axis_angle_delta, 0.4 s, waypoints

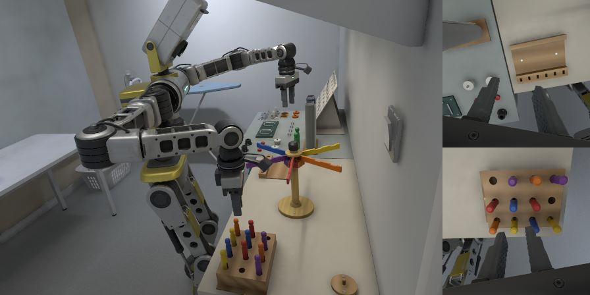R 271 -460 181, 0 0 -100, -10 -100 0, 25. L 517 98 283, 1 0 -100, -66 -75 0, 45. Base. Camera 301 -1077 628, -7 91 -40, 99 2 -13

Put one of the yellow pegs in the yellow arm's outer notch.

right position: -5.0 -6.8 -5.4; rotation: -0.03 0.04 -1.00 11.3
left position: 0.0 0.0 -0.1
base: 0.0 0.0 0.0
